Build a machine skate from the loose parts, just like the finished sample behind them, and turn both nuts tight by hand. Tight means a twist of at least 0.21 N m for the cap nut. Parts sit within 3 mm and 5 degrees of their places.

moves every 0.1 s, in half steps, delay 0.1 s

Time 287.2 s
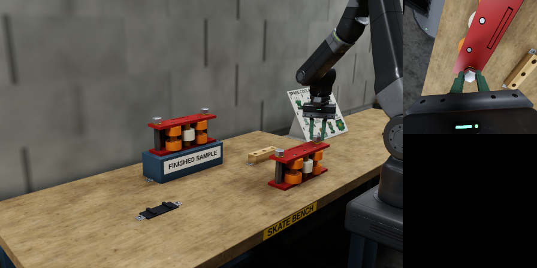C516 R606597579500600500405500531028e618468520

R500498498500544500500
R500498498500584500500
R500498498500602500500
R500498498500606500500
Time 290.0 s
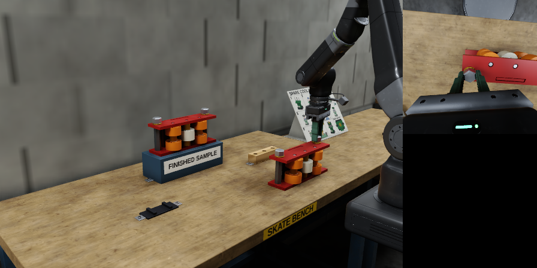C516 R606598579500600500432500427028e618468521

hold
R502498498500500500500
hold
R502498498500500500511
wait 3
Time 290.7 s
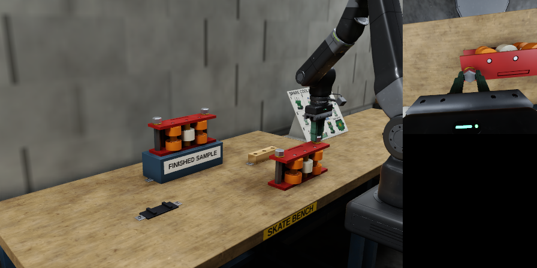C516 R606598579500600500425500434028e618468521

hold
hold
R500498500500492500500
R500498500500456500500
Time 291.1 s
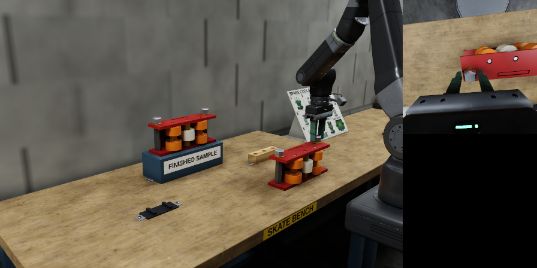C516 R606597579500600500426500433039e618468520

R500500498500416500500
R500500498500398500500
R500500498500396500500
R500498498500396500500
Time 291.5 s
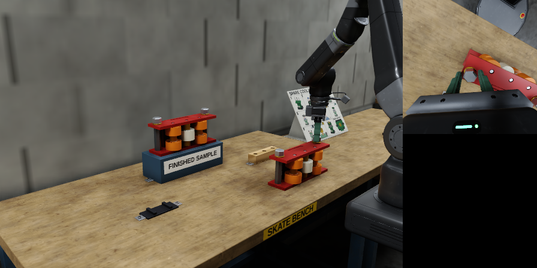C516 R606597579500600500479500402039e618468521

R502498498500394500500
R502498498500394500500
R500500498500396500500
R500500498500396500500
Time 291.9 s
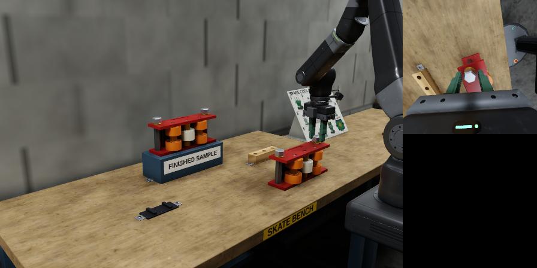C516 R606597579501600500556500417039e618468520

R500498498500394500500
R502498498500394500500
R502498498500396500500
R500500498500396500500
